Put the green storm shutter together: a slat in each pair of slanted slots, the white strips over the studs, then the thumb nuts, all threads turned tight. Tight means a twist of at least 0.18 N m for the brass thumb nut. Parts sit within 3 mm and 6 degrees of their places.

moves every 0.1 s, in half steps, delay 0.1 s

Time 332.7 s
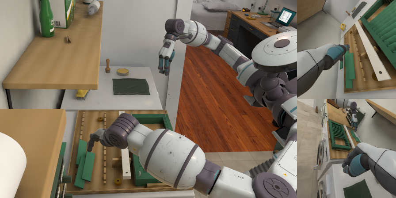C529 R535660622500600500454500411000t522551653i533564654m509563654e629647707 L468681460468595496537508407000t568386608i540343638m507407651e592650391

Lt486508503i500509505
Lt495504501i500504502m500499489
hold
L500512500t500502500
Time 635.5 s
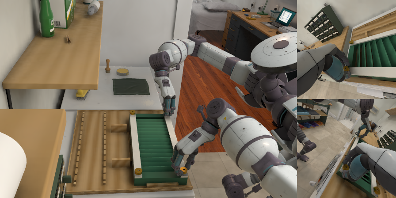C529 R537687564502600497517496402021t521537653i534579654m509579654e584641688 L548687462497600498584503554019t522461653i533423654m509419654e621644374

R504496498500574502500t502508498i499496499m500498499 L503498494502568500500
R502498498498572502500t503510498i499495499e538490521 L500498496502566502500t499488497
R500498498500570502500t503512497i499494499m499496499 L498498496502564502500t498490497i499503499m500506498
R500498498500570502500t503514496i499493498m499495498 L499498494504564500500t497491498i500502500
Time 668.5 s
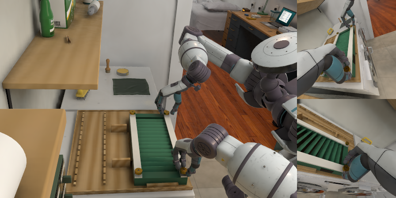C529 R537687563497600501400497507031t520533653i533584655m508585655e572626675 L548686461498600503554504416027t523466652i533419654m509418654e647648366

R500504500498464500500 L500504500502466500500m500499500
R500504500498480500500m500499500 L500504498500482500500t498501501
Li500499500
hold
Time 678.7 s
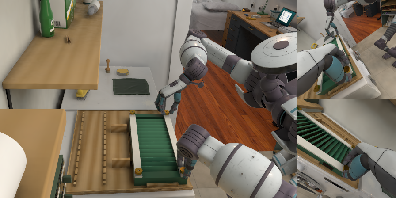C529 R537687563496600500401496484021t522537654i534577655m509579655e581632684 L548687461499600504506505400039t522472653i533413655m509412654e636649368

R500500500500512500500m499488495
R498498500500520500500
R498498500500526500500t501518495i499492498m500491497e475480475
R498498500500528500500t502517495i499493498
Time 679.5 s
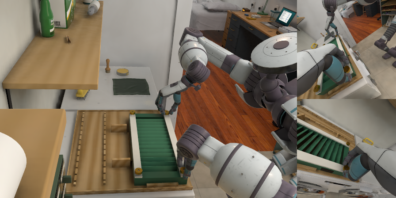C529 R537687563497600500401497512017t519539653i534575654m509578654e572628676 L548687461499600504506504400039t522472653i533413655m509412654e636649368

R498500502502520500500t507523493
R500498502500514500500
R500498502500510500500t509523492
R500500500500510498500e492488487
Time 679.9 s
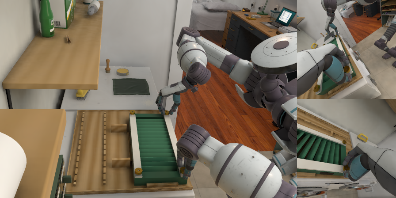C529 R537687563496600501404496527017t517539652i534575654m509578654e568627671 L548687461499600504506505400039t522472653i533413655m509412654e636649368

R500500500502510498500t510523492
R500498500502510500500
R500498502500510500500
R500500502500510500500t511523493i498491497
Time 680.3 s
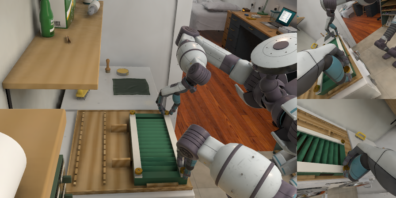C529 R537687563497600502406496533017t517539652i534575654m509578654e566625669 L548687461500600504506505400039t522472653i533413655m509412654e636649368

R500500500500510500500
R498498500500512500500
R498500500500512500500
R498500500500510500500t512523493
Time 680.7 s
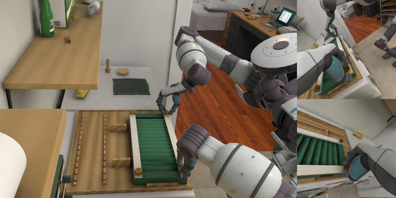C529 R537687563497600502408496539017t518539652i534575654m509577654e564625667 L548687461499600504506504400039t522472653i533413655m509412654e636649368

R498498500500510500500
R498500500500510500500
R500500500500500500500
Rt513524492
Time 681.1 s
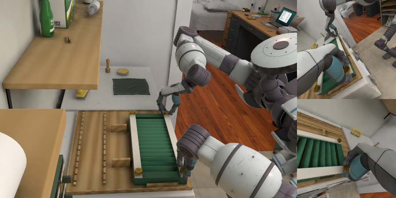C529 R537687563497600502411496545017t518539652i534575654m509577654e563625665 L548687461499600504506504400039t522472653i533413655m509412654e636649368

hold
hold
hold
Rt511520494m499490496 Lt500502500i500498500m500498500
Rt505508498i499496499m500496498 Lt500505500i500495500m500495500
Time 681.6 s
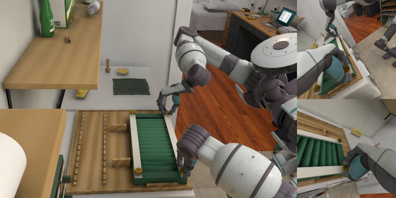C529 R537687563497600502410496543017t519539652i535576654m509577654e563625666 L548687461499600504506505400039t522472653i533412655m509412654e636649368

Rt500499500i500501500m501500500 Lt500508500i500492500m500492500
Rm500501500
Ri500501500m500501500
Rt501500500i500501500m500501500
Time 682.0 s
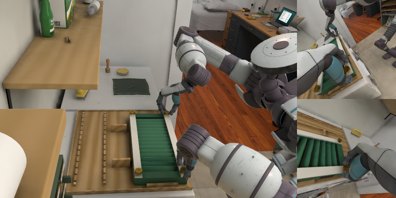C529 R537687563497600502410496544020t518537653i535577654m509578654e563625666 L548687461499600504506504400054t522479653i533405655m509405654e636649368

Rt501498500i500502500m500502500
Rt502494500i500507500m500506500
Rt503489500i500512500m500511500
Rt502488500i499513500m500512500
Rt501489500i499512500m500512500
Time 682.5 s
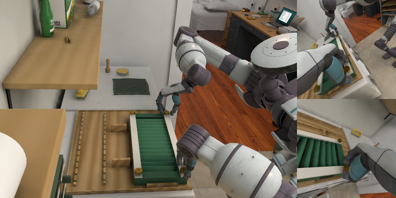C529 R537687563497600502410496544032t520531653i535584654m509584654e563625665 L548687461499600504506505400055t522480653i533404655m509404654e636649368

Rm500507500
hold
hold
hold
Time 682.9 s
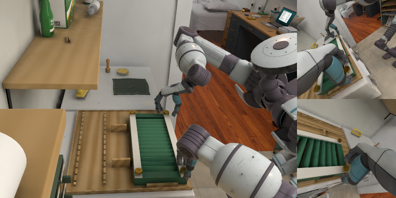C529 R537687563497600502410496544054t521521653i534596654m509596654e563625665 L548687461499600504506505400055t522480653i533404655m509404654e636649368

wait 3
L500498500
L500482500500496500500
R500500500500498500500 L500462500498490500500
R500488500500492500500 L502450496498486500500
R500472502500484500500 L507446489498484500500
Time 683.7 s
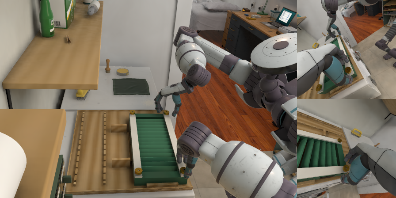C529 R537687563497600502410496543054t521521653i534596654m509596654e563625665 L548683461499600504510504401055t522480653i533404655m509404654e637648368

R500458504500476500500 L513442475498482500500
R499450508500470498500 L521440462498480500500
R494448519498466498500e558496553 L526440455498480500500
R488452531498466498500 L526440453498480498500
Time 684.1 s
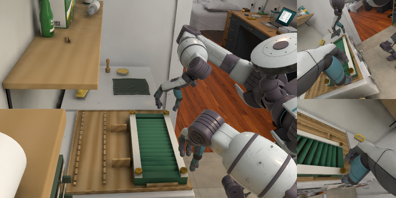C529 R537679564497600502404497528055t521521653i534596654m509596654e569624671 L551670456499600502523503403055t522480653i533404655m509404654e643646367

R487456541498466500500 L526442455498480498500
R485458544498466500500 L524444455496480500500
R483458544500466498500e560544556 L519452462496484500500
R485458542500466498500 L514464471498488498500
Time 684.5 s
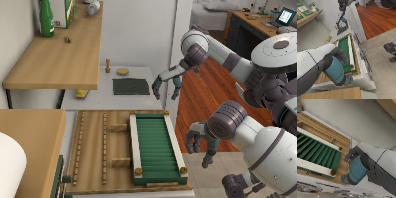C529 R534669572498600501400498502055t521521653i534596654m509596654e584627685 L557657445499600501538501407055t522480653i533404655m509404654e652644366

R483460544498466498500 L506482485
R483458544498466500500 L501494494
R485460542500466500500
R487464539500470498500
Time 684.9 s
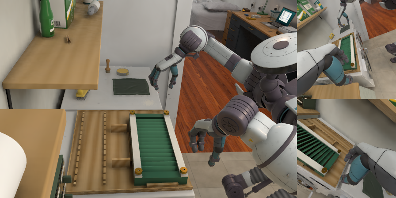C529 R531660581499600500403499476055t521521653i534596654m509596654e596634694 L558652441500600500543500410055t522480653i533404655m509404654e655644365

R488472529500476498500
R492482519500484500500 L500500500
R495490511500492500500
hold
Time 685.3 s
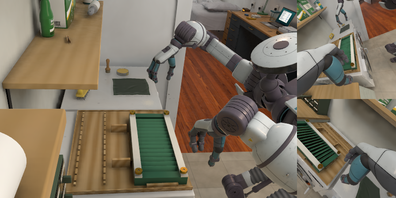C529 R528654588500600500409500458055t521521653i534596654m509596654e602636697 L558652441500600500543500410055t522480653i533404655m509404654e655644366

hold
L500500500500498500500
hold
hold
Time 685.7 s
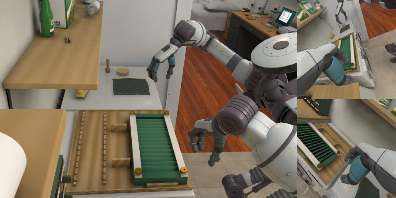C529 R528653588500600500410500457055t521521653i534596654m509596654e602636697 L559652441500600500543500410055t522480653i533404655m509404654e655644366

hold
hold
hold
hold
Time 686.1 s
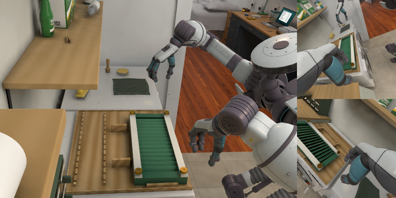C529 R528653588500600500410500457055t521521653i534596654m509596654e602636697 L559652441500600500544500410055t522480653i533404655m509404654e655644366

hold
hold
hold
hold
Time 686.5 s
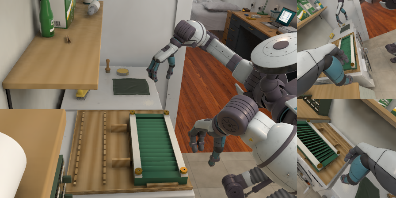C529 R528653588500600500410500457055t521521653i534596654m509596654e602636697 L559652441500600500544500410055t522480653i533404655m509404654e655644366

done
